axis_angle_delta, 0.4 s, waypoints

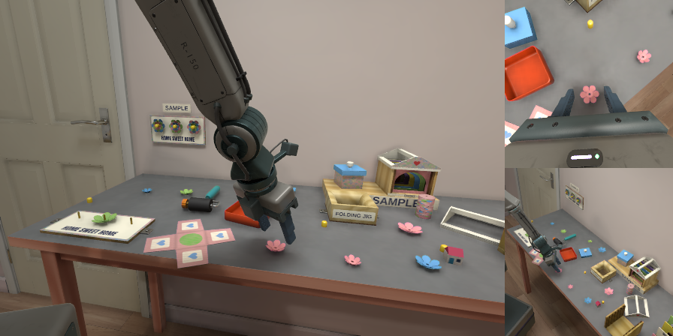R 281 -444 43, 22 -38 -90, -86 -50 0, 57. Base. Camera -142 -286 294, 94 -23 -26, -23 -97 2

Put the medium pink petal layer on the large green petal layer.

position: 0.0 0.1 -2.6; rotation: -0.44 -0.12 0.89 0.2
